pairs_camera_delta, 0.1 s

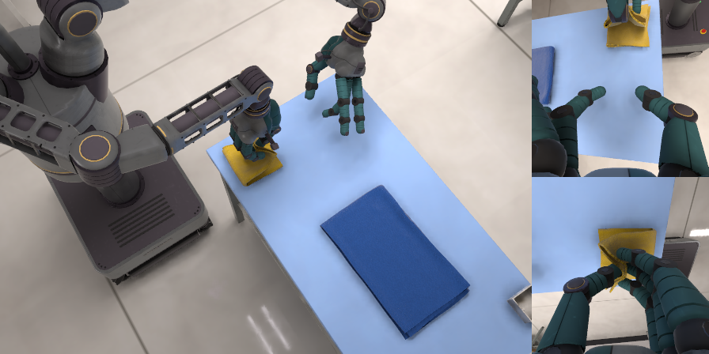R -29 -106 1685, 0 41 91, -87 45 -20, 1, tips 0 -10 230, 37 4 232, 0 20 237, -37 5 232. L 176 -247 1689, -37 71 60, -53 -69 49, 65, tips 0 48 232, 37 -164 206, 0 -45 235, -37 -165 206. Camera 2396, -5 -37 -93

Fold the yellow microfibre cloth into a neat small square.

R: position x=-1 y=+1 z=+1 rotation rx=+0.0 ry=+0.1 rz=+0.5 grip=-1 thumb thumb_x=+0 thumb_y=+8 thumb_z=-4 index index_x=+0 index_y=+0 index_z=+0 middle middle_x=+0 middle_y=-16 middle_z=-6 ring ring_x=+0 ring_y=+0 ring_z=+0 | L: position x=+0 y=+0 z=+0 grip=-1 thumb thumb_x=+0 thumb_y=+0 thumb_z=+0 index index_x=+0 index_y=+0 index_z=+0 middle middle_x=+0 middle_y=+1 middle_z=+0 ring ring_x=+0 ring_y=+0 ring_z=-1
